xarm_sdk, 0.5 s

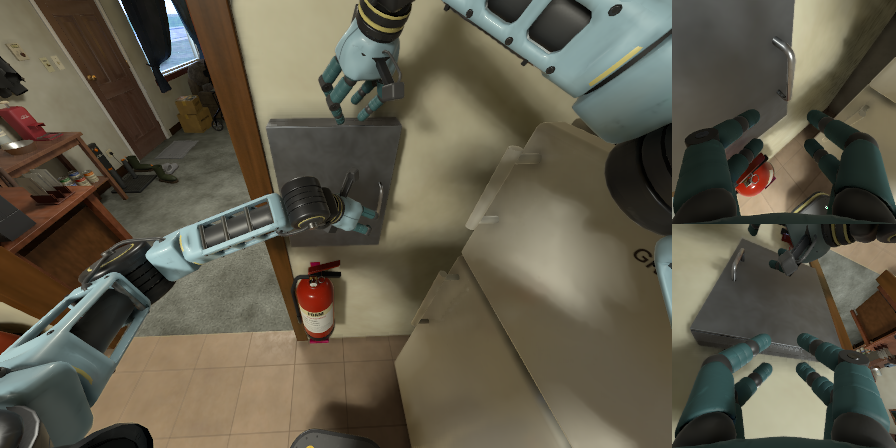R 570 46 1459, 47 28 -84, -51 86 0, 26, tips 19 -21 131, 19 21 131, -19 22 131, -19 -21 131. L 558 9 1216, 65 -41 -64, -53 -85 0, 48, tips 18 32 131, 19 -33 131, -19 -32 131, -19 32 131. Camera 137 12 1584, 72 10 -69, 13 -99 0
right.set_servo_cartesian([569.7, 46.2, 1458.8, 179.8, 33.1, -149.8])
right.set_gripper_position(199)
right.move_thumb(18.6, -20.9, 131.1)
right.move_index(18.6, 21.4, 131.2)
right.move_middle(-18.6, 21.6, 131.1)
right.move_ring(-18.6, -21.4, 130.9)
left.set_servo_cartesian([558.4, 9.3, 1215.5, 179.8, -50.1, -31.7])
left.set_gripper_position(366)
left.move_thumb(18.3, 31.6, 131.1)
left.move_index(18.6, -32.7, 130.6)
left.move_middle(-18.6, -31.8, 130.9)
left.move_ring(-18.6, 31.6, 131.3)

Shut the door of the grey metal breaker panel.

finish()
